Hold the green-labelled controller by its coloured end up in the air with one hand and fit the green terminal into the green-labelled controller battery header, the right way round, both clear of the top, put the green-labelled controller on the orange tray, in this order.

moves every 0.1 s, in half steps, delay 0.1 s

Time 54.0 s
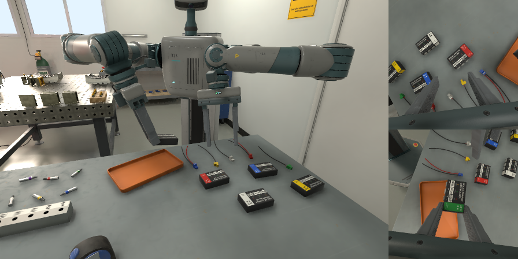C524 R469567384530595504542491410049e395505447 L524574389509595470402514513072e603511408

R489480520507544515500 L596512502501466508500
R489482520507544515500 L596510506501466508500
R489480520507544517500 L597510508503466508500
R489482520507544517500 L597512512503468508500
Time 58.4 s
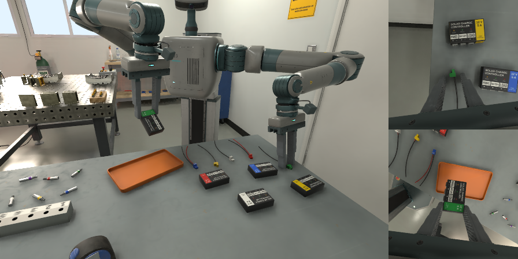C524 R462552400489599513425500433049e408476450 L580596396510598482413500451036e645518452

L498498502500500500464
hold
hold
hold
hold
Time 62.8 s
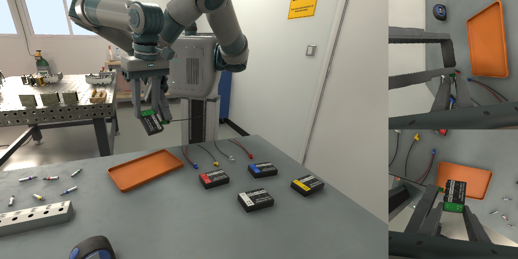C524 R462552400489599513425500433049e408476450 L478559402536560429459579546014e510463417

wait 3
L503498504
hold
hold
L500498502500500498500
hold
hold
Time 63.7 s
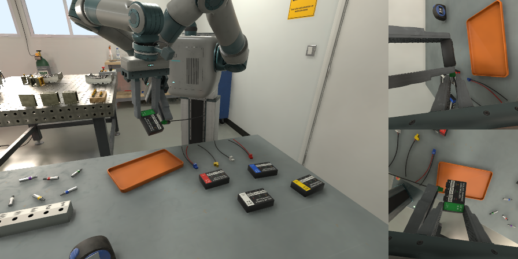C524 R462552400489599513425500433049e408476450 L479559402536560429459579546014e510463417

L499496504506494499500
L497494507510488498500
L497494507510488498500
L497494505
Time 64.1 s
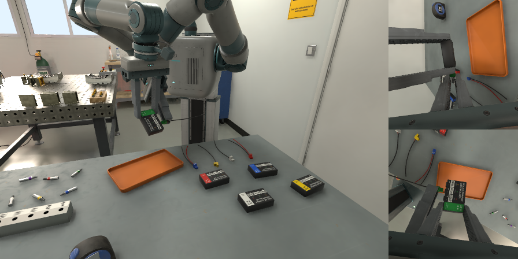C524 R462552400489599513425500433049e408476450 L478559403539561431459578547014e510464417

L496496501
hold
L498498500
hold
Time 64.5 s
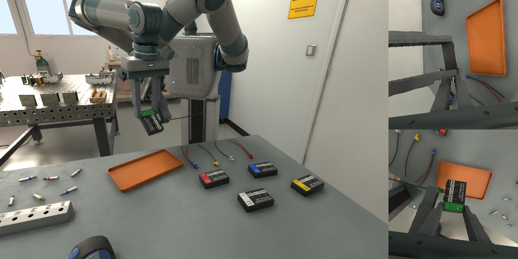C524 R462552400489599513425500433049e408476450 L478558403541563434458577547014e510464417

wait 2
L500498500500502500500
L500500500498504500500
L500500498
R503498504 L498498498
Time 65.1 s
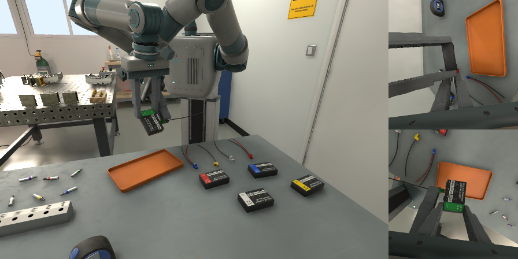C524 R462552400489599513425500433049e408476450 L478558402541563434458577548014e510464417

R503498506502500500500 L495498497500502500500
L493498497500502502500
R505498505502498498500
R507498507 L495498497498502502500
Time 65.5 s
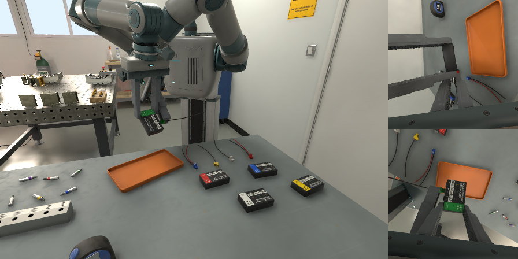C524 R462552400488598513425500434049e408476450 L477558402540563433459577548014e510464417

hold
R505496507503498495500
R505496507
hold
hold
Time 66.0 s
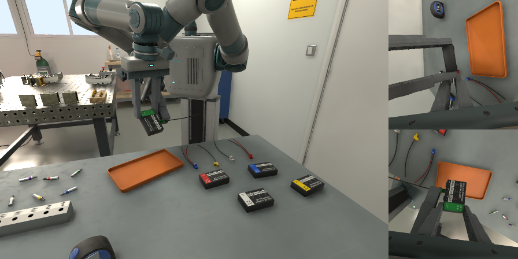C524 R462552400489599513425500434049e408476450 L477558402540563433459577548014e510464417

L495500497
R508496509
R510496510503496495500 L493500495498502502500
R510496512 L490500491
R513496514505496493500 L488500490499504504500
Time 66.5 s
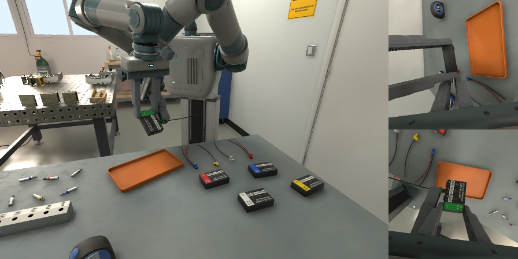C524 R462553400488599513425500434049e408476450 L477558401540563433459577548014e510464417

R515496514507494493500 L486500488497504505500
R515494516509494490500 L485500486497506505500
R517494517 L485500486
hold
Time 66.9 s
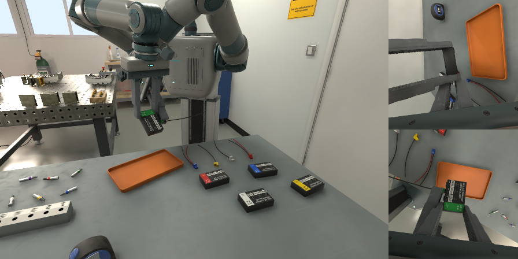C524 R462553400489599513425500434049e408476450 L476558401539562432459578548014e509464417

hold
R515496514507494493500 L493500493
R512496510505494495500 L495500497498502502500
R507496507504496497500 L500500500
R505498503502498500500 L503498504500500502500
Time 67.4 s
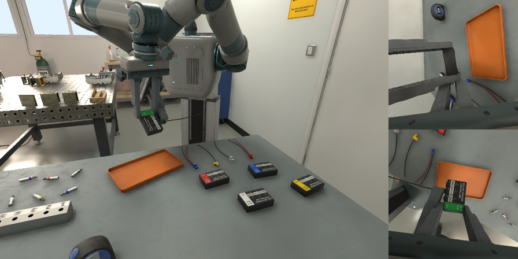C524 R461552400488599513425499434049e408476450 L476558400539562432459578548014e509464417

R500498502500498500500 L505498505
R498498498498500500500 L505498505500500500500
hold
hold
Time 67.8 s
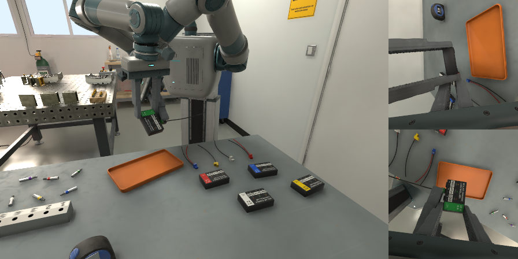C524 R462552400488598513425500434049e408476450 L476558401539563432458577548014e510464417

hold
L500498502500500500500
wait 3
L500498502
hold
hold
